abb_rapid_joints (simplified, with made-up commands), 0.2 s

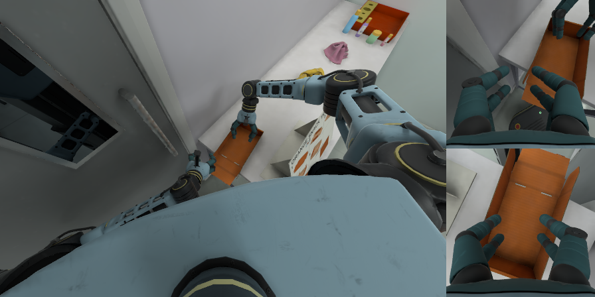R joints 67 40 -102 71 108 -74 -36, 414 -212 83, -42 24 -87, 50 87 0, 59, tips 19 -38 131, 19 37 131, -19 37 131, -19 -37 131. L joints 11 34 -77 122 -22 -62 151, 341 -8 125, 66 -35 -66, -47 -88 0, 34, tips 18 25 131, 19 -25 131, -19 -26 131, -19 25 131. Torso joints 841. Base. Head -17 66. Camera 109 -18 717, 39 -12 -91, -30 -95 0
T_ROB_R: MoveAbsJ [67.4,40.1,-102.3,71.1,108.1,-74.1,-35.6], v10, fine, tool0;
T_ROB_R: g_MoveTo 58.9;
T_ROB_R: Set_thumb [18.7,-37.8,130.7];
T_ROB_R: Set_index [18.6,37.3,130.9];
T_ROB_R: Set_middle [-18.6,37.2,131.3];
T_ROB_R: Set_ring [-18.6,-37.5,131.0];
T_ROB_L: MoveAbsJ [11.4,34.1,-76.6,122.2,-22.2,-62.4,150.9], v10, fine, tool0;
T_ROB_L: g_MoveTo 33.9;
T_ROB_L: Set_thumb [18.3,24.9,131.0];
T_ROB_L: Set_index [18.6,-25.3,131.0];
T_ROB_L: Set_middle [-18.6,-25.6,130.8];
T_ROB_L: Set_ring [-18.6,24.9,131.0];
Set_torso [840.5];
Set_base [0.0,0.0,0.0];
Set_head [-17.3,66.0];

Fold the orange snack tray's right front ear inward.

T_ROB_R: MoveAbsJ [63.7,40.7,-100.5,66.7,115.6,-72.7,-33.6], v100, fine, tool0;
T_ROB_R: Set_thumb [18.7,-38.0,130.7];
T_ROB_R: Set_index [18.6,37.5,130.6];
T_ROB_R: Set_middle [-18.6,38.3,130.8];
T_ROB_R: Set_ring [-18.6,-38.2,130.5];
T_ROB_L: MoveAbsJ [15.0,31.4,-74.1,111.5,-20.0,-55.5,152.9], v300, fine, tool0;
T_ROB_L: g_MoveTo 34.2;
T_ROB_L: Set_thumb [18.3,25.0,131.1];
T_ROB_L: Set_index [18.6,-25.2,131.1];
T_ROB_L: Set_middle [-18.6,-24.8,130.6];
T_ROB_L: Set_ring [-18.6,24.6,131.2];
Set_base [0.1,-0.1,0.0];
Set_head [-17.2,65.8];
